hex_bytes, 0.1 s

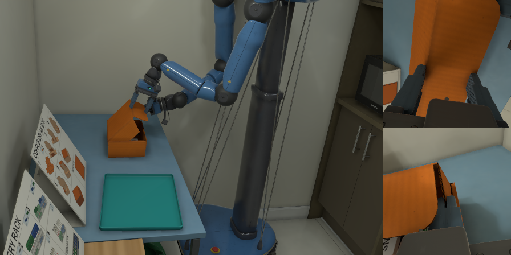R -208 721 1800, -95 26 -20, -19 4 98, 2. L -172 662 1696, -33 94 -9, 91 34 24, 60. Base. Camera 1648, 4 40 92, 100 -9 0

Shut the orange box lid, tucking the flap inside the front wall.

800800800800800800FF17FD7F97A38008008005B9800800800
